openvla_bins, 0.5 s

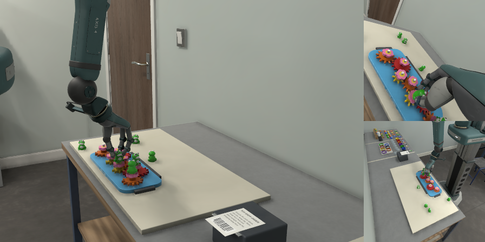R -191 92 1196, 0 96 27, 71 -19 68, 15, tips 16 30 124, 24 58 125, 7 61 125. Base. Camera 503, 0 -96 -27

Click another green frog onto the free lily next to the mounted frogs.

128 136 131 128 128 128 1 128 131 127 128 126 127 128 126 127 128 128 128
